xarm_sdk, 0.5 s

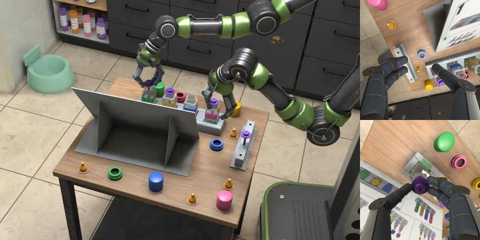R 785 -47 146, 0 -2 -100, -84 -55 2, 29, tips 0 -24 145, 12 22 147, -12 22 146. L 524 161 221, 0 0 -100, 81 -58 0, 47, tips 0 33 146, 12 -31 146, -12 -32 147. Base. Camera 578 1404 1299, 4 -74 -68, -99 -10 4
right.set_servo_cartesian([784.6, -46.8, 145.7, 179.1, -0.9, -56.9])
right.set_gripper_position(196)
right.move_thumb(0.0, -24.3, 145.5)
right.move_index(11.5, 22.0, 146.8)
right.move_middle(-11.5, 21.7, 146.3)
left.set_servo_cartesian([524.2, 160.5, 221.4, -180.0, 0.2, 54.5])
left.set_gripper_position(316)
left.move_thumb(0.0, 32.5, 145.8)
left.move_index(11.5, -31.5, 146.1)
left.move_middle(-11.5, -31.5, 147.0)
base.move(0.0, 0.0, 0.0)

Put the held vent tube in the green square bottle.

right.set_servo_cartesian([784.8, -46.8, 130.4, 179.3, -1.0, -56.9])
right.set_gripper_position(97)
right.move_thumb(0.0, -19.2, 144.3)
right.move_index(11.5, 16.6, 145.2)
right.move_middle(-11.5, 18.1, 145.5)
left.set_servo_cartesian([524.0, 160.7, 221.4, -180.0, 0.2, 54.5])
left.set_gripper_position(317)
left.move_middle(-11.5, -32.3, 147.0)
base.move(0.0, -0.1, 0.0)
